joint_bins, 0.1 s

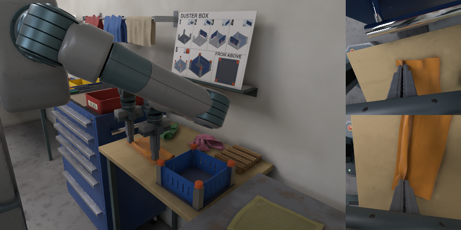R joints 62 20 -98 107 59 -82 1, 453 -20 870, 0 0 -100, 100 2 0, 2. L joints 79 37 -124 119 -121 61 5, 436 186 870, 0 -1 -100, 100 2 0, 2. Torso joints 878. Base. Camera -32 -847 1428, 54 77 -36, 82 -57 1

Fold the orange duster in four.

128 128 128 128 128 128 128 0 128 128 128 128 128 128 128 0 128 128 128 128
